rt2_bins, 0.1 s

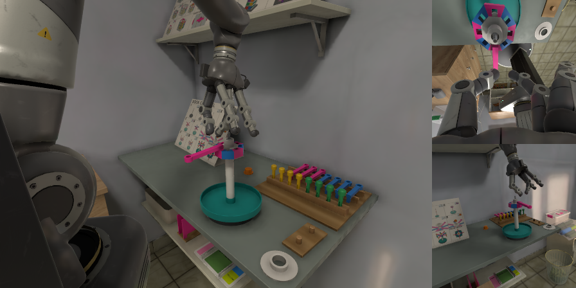R 396 -251 291, -24 20 -95, -85 -51 11, 18, tips 0 -22 175, 30 114 166, 0 19 178, -30 114 166. Base. Camera -177 -198 444, 94 -9 -33, -11 -99 -4

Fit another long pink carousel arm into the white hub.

0 127 111 134 117 121 131 223 128 128 128 128 129 128 128 128 128 128 129 127 128 128 128
